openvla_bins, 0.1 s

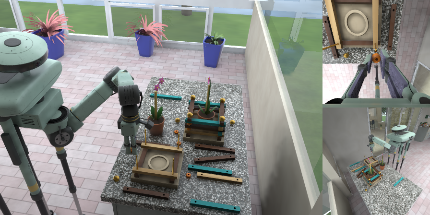R -113 159 1115, -1 82 57, -19 56 -81, 20. Base. Camera 967, 0 -81 -59

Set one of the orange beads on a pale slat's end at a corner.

131 128 128 123 128 129 0 128 128 128
